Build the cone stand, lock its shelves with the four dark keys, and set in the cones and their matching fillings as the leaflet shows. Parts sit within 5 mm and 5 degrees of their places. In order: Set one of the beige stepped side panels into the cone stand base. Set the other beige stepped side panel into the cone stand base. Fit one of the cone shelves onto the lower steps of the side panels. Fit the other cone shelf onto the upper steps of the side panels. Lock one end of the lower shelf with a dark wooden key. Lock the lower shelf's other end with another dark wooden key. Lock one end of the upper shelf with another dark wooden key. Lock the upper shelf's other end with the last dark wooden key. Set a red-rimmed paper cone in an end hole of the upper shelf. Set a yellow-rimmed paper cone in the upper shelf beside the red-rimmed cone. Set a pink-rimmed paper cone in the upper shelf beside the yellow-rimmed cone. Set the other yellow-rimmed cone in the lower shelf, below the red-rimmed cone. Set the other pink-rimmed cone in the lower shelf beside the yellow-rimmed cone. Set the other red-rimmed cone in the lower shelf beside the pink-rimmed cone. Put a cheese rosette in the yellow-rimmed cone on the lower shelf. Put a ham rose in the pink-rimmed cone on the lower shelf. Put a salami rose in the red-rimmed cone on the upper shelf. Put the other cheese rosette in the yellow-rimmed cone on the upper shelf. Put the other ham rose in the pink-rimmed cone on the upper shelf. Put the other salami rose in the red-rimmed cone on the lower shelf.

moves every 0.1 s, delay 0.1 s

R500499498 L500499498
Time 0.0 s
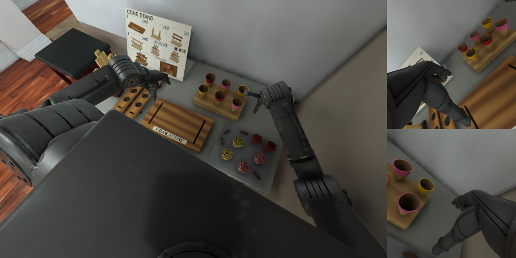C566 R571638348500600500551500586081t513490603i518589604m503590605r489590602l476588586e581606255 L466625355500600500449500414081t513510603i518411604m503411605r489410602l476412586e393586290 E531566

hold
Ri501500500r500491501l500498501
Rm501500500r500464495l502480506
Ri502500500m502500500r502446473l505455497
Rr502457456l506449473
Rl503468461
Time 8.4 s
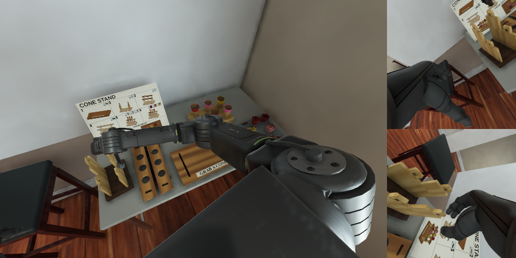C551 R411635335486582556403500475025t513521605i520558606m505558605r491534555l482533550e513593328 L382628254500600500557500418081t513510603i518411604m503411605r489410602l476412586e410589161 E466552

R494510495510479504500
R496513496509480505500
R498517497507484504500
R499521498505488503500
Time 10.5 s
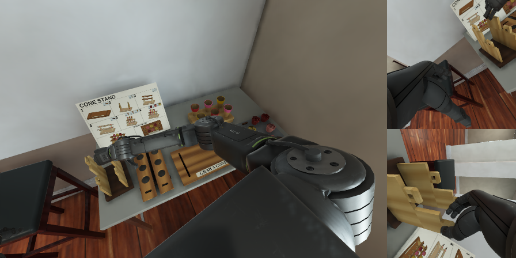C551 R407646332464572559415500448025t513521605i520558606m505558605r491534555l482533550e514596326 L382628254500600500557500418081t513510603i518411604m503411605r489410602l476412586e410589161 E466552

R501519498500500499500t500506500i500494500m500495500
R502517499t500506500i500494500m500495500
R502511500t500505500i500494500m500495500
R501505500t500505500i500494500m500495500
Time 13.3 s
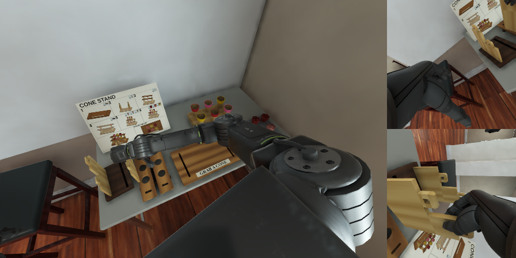C551 R431643336465573560413499450004t513530605i520547606m505547605r492536547l482535543e538596332 L382628254500600500557500418081t513510603i518411604m503411605r489410602l476412586e410589160 E466552

R569496511
R569497511499503500500
R569497512
R569498512499503500500
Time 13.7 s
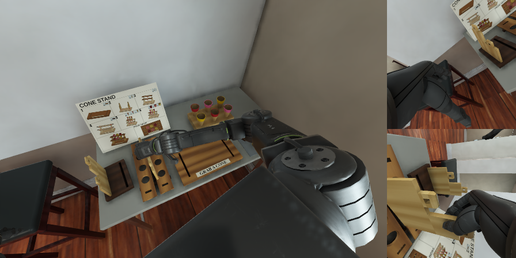C551 R452642339467573560412499453004t513530605i520547606m505547605r492536547l482535543e561592333 L382628254500600500557500418081t513510603i518411604m503411605r489410602l476412586e410589161 E466552

R568499511499503500500
R565500511
R560502510500502500500
R549509508
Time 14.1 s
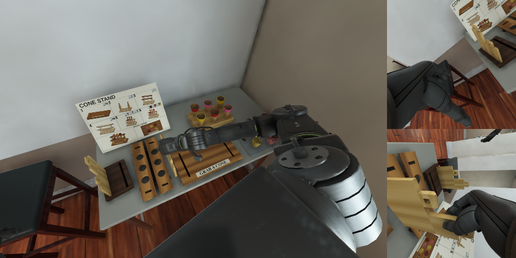C551 R474642343468573560411498455004t513530605i520547606m505547605r492536547l482535543e580583328 L382628254500600500557500418081t513510603i518411604m503411605r489410602l476412586e410589161 E466552

R536514505500501500500
R521513502
hold
hold
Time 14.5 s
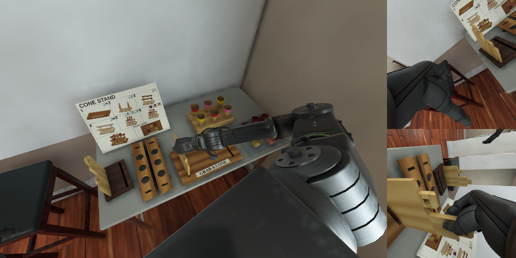C551 R486646345469574560410498456004t513530605i520547606m505547605r492536547l482535543e586580325 L382628254500600500557500418081t513510603i518411604m503411605r489410602l476412586e409589161 E466552

hold
hold
hold
hold
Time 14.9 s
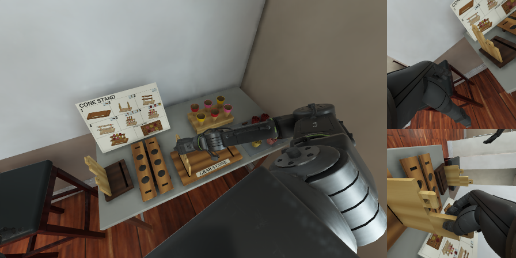C551 R486646345469574560410498456004t513530605i520547606m505547605r492536547l482535543e586580325 L382628254500600500557500418081t513510603i518411604m503411605r489410602l476412586e410589161 E466552

R500499499
hold
hold
R500499499
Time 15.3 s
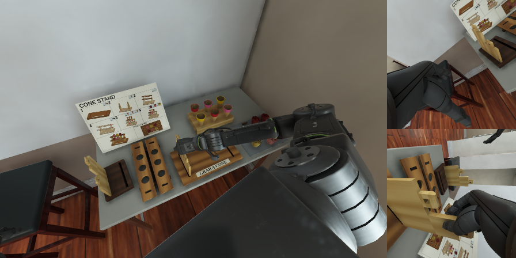C551 R486646345469574560410498456004t513530605i520547606m505547605r492536547l482535543e586580325 L382628254500600500557500418081t513510603i518411604m503411605r489410602l476412586e410589161 E466552

hold
hold
R499503499500501500500
R499506499
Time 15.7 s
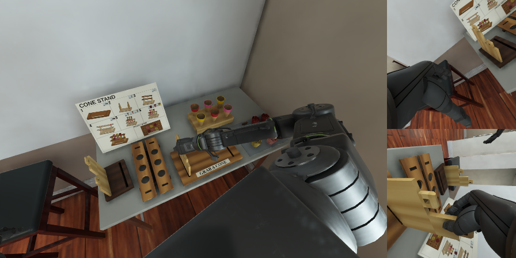C551 R485647345469574560410498457004t513530605i520547606m505547605r492536547l482535543e586581325 L382628254500600500557500418081t513510603i518411604m503411605r489410602l476412586e410589161 E466552

R499509499
R500509499
R500507499
hold
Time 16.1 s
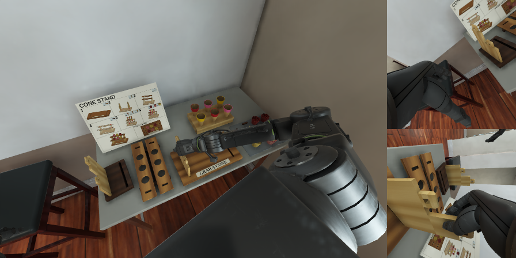C551 R485650345469574560410498457004t513530605i520547606m505547605r492536547l482535543e585583325 L382628254500600500557500418081t513510603i518411604m503411605r489410602l476412586e410589161 E466552

hold
hold
R502503499499500501500
R503506500499500502500
R503509500
